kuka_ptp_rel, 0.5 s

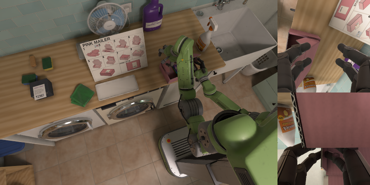R joints -22 -16 10 91 -91 -29 19, 585 -105 1010, 100 -5 -3, 5 100 3, 0, tips 18 -10 144, 18 3 144, -18 7 144, -18 -6 145. L joints -9 -6 80 53 44 -133 -102, 590 143 1157, 38 3 -93, 85 38 36, 55, tips 19 36 146, 18 -35 147, -18 -35 146, -18 35 146. Torso joints 829. Base. Camera 114 508 2021, 34 -14 -93, -33 -94 2

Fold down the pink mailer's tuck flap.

L: PTP_REL {A1 -4.83, A2 19.21, A3 -4.14, A4 -22.71, A5 10.39, A6 -10.65, A7 -0.74}
